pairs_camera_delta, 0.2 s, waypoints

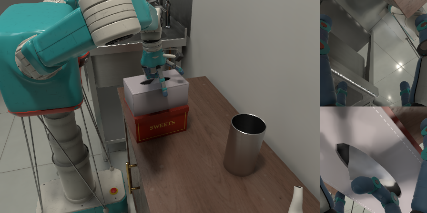R -13 -80 867, 8 81 58, -92 28 -26, 66, tips 0 -97 106, 78 0 120, 0 -17 79, -78 0 120. L -151 -358 1172, 0 83 56, 26 54 -80, 126, tips 0 73 123, 73 0 123, 0 -73 123, -73 0 123. Camera 613, 0 -83 -56

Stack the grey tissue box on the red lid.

R: position x=-4 y=-35 z=-24 grip=-1 thumb thumb_x=+0 thumb_y=+0 thumb_z=+0 index index_x=+1 index_y=+0 index_z=+0 middle middle_x=+0 middle_y=+0 middle_z=+0 ring ring_x=-1 ring_y=+0 ring_z=+0 | L: position x=+0 y=-1 z=+1
